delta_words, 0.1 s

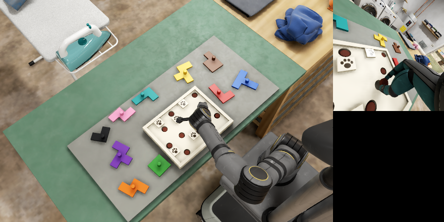R 101 1258 629, 0 100 0, 27 0 96, 9, tips 13 23 104, 13 52 105, 5 38 53. Base. Camera 1323, -3 89 46, 100 3 0

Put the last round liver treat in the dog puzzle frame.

R down 4 near 1 tipaway 0 close 9t501511497i502490497m500500500 B500500500
